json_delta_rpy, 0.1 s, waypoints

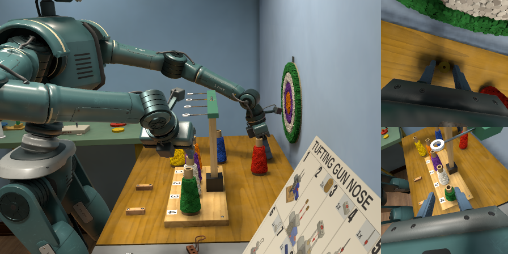R 385 -225 193, 15 73 -67, 98 -20 0, 48. L 662 253 22, 30 1 -95, 4 -100 0, 42. Base. Camera 469 -1127 494, -6 97 -26, 100 5 -5

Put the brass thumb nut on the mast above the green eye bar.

{"right": {"position": {"x": -0.8, "y": 0.4, "z": 0.7}, "rotation": {"roll": -0.2, "pitch": 0.3, "yaw": 0.7}}, "left": {"position": {"x": -0.8, "y": 0.4, "z": -0.5}, "rotation": {"roll": 0.0, "pitch": 0.0, "yaw": 0.3}, "grip": 0.22}, "base": {"forward": -0.4, "left": 0.0, "turn_left": 0.0}}
